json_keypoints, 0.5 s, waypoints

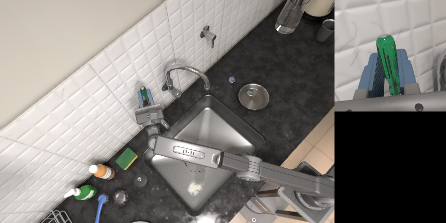R 673 243 1247, 82 -48 30, -49 -87 -4, 21. Camera 290 356 1914, 37 -17 -91, -67 -73 -14
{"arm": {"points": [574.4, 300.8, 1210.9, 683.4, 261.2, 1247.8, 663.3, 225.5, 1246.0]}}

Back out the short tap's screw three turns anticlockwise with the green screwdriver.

{"arm": {"points": [566.6, 259.8, 1210.2, 683.2, 253.5, 1239.7, 680.4, 233.6, 1239.6]}}
